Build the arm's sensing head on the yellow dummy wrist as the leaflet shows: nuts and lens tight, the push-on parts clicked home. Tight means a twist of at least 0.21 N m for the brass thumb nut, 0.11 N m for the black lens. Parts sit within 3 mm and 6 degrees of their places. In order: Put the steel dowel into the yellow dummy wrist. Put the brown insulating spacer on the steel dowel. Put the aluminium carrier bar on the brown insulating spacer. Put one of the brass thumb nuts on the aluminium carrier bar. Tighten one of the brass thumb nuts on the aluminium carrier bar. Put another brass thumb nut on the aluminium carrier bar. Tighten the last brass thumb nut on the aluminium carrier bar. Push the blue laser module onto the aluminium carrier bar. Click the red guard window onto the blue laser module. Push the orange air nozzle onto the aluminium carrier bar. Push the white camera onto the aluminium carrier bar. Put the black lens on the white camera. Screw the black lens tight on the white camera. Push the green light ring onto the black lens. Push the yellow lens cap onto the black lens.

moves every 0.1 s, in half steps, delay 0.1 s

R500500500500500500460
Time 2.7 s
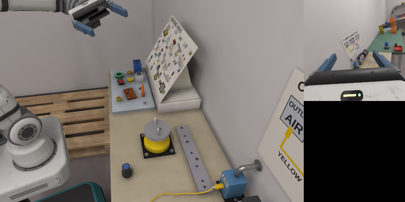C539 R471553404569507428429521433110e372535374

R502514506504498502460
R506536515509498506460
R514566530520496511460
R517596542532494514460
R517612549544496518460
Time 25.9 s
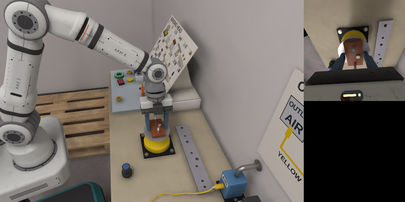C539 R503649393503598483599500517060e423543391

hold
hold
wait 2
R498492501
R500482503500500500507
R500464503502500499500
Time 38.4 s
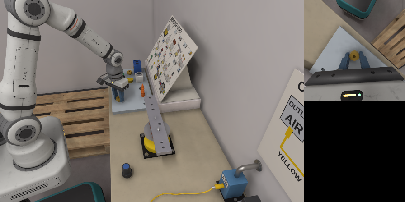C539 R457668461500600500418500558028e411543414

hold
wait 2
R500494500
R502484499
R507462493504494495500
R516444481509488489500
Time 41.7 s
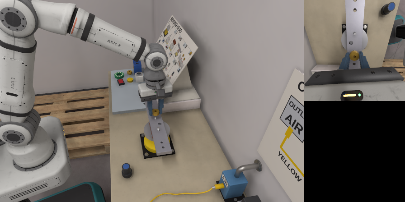C539 R502638401500600500404500474027e417541390

R500516500
R500516500
R500512500
R500508500
R500504500
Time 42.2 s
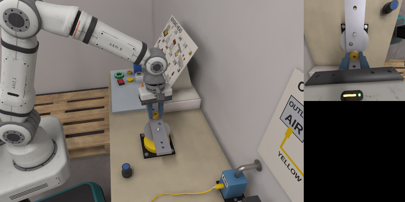C539 R502641401500600500404500474027e419541390

R500502500
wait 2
R500502500500544500500
R500502500500586500500
R500502500500602500500
R500502500500602500500
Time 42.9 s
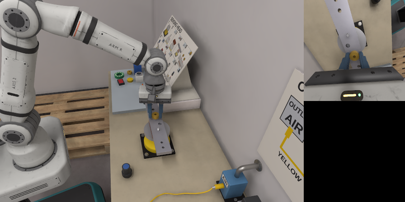C539 R502642401500600500401500514027e419541390

R500502500500604500500
R500502500500604500500
R500502500500604500500
R500502500500604500500
R500502500500604500500
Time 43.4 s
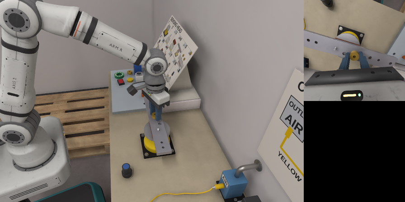C539 R502642401500600500455500589027e419542390

R500502500500602500500
R500502500500602500500
R500502500500602500500
R500502500500604500500
R500502500500604500500
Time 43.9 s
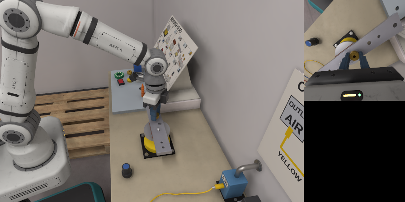C539 R502642401500600500548500588027e419542390

R500502500500602500500
R500502500500602500500
R500502500500602500500
R500502500500602500500
R500502500500604500500
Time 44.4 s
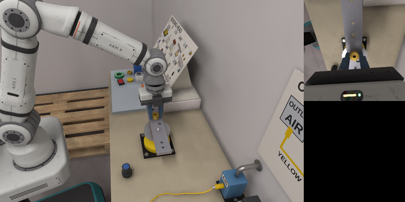C539 R502642401500600500600500501027e419542390

R500502500500604500500
R500502500500602500500
R500502500500602500500
R500500500500602500500
R500500500500596500510
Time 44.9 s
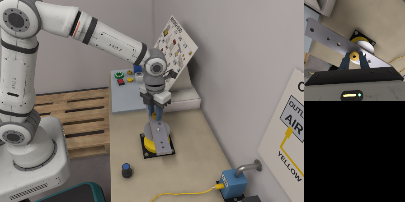C539 R502642401500600500565500424027e419541390

R500500500500560500500
R500500500500522500500
hold
hold
hold
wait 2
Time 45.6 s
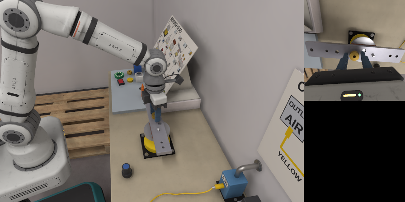C539 R502642401500600500533500406037e419541390

R500498500500454500500
R500498500500406500500
R500500500500390500500
R500500500500390500500
R500500500500388500500
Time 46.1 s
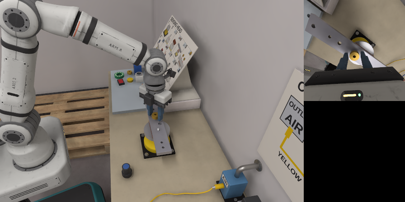C539 R502642401500600500589500454037e419541390

R500500500500388500500
R500500500500390500500
R500500500500390500500
R500500500500388500500
R500500500500388500500
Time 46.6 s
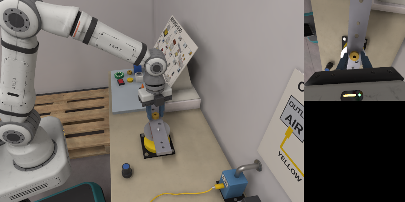C539 R502642401500600500589500545037e419541390

R500500500500390500500
R500500500500390500500
R499500498500388500500
R499500498500388500500
R500498500500390500500
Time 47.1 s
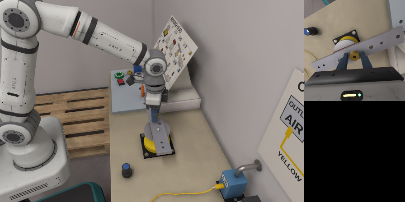C539 R502642401500600500505500600037e419541390

R500498500500390500500
R500500500500388500500
R500500500499388498500
R500500500499390498500
R500500500500390500500
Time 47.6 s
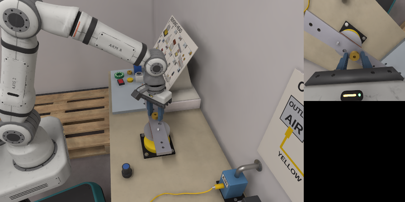C539 R502642401500600500416500554037e419541390

R500500500500388500500
R500500500500388500500
R498498501499390498500
R500500500499390498500
R500500500500388500500
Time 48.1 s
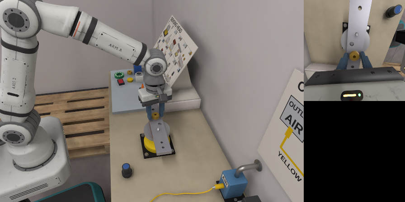C539 R502642401500600500416500446037e419541390

R500500500500388500500
R500500500500390500500
R500500500500398500500
R500500500500436500500
R500498500500476500500
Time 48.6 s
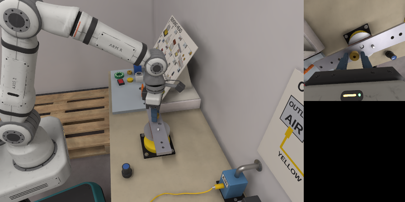C539 R502642401500600500488500401037e419542390

hold
R500500500500500500463
hold
hold
hold
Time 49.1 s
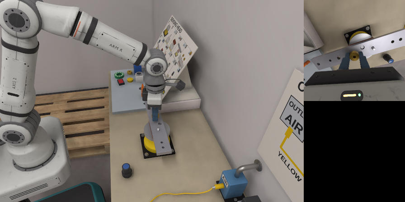C539 R502642401500600500493500400027e419542390

R500500500500508500500
R500500500500548500500
R500500500500590500500
R500502500500608500500
R500502500500610500500
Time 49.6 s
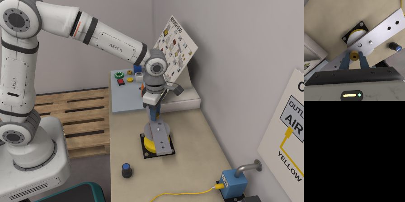C539 R502642401500600500441500419027e419542390

R500502500500610500500
R500502500500610500500
R500502500500612500500
R500502500500612500500
R500502500500610500500
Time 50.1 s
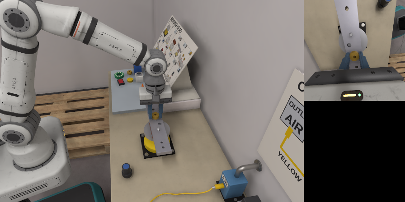C539 R502642401500600500401500510027e419542390

R500502500500610500500
R500502500500612500500
R500502500500612500500
R500502500500612500500
R500502500500610500500
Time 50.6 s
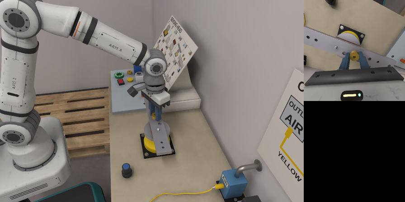C539 R502642401500600500450500587027e419542390

R500502500500610500500
R500502500500612500500
R500502500500612500500
R500502500500610500500
R500502500500610500500
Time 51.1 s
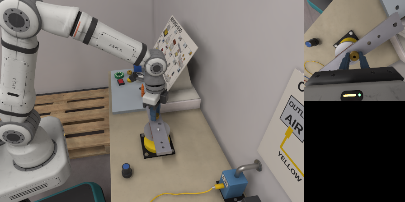C539 R502642401500600500558500581027e419542390

R500502500500612500500
R500502500500612500500
R500502500500612500500
R500502500500610500500
R500502500500610500500
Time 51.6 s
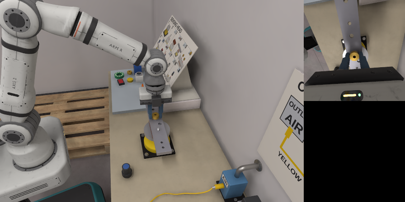C539 R502642401500600500600500500027e419542390

R500502500500612500500
R500502500500612500500
R500500500500610500500
R500500500500604500510
R500500500500566500500
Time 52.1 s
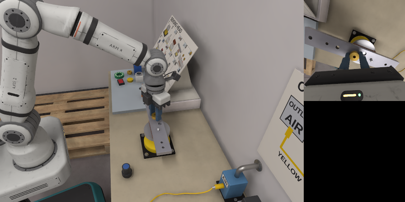C539 R502642401500600500551500414027e419542390

hold
R500498500
hold
hold
hold
R500500500500454500500
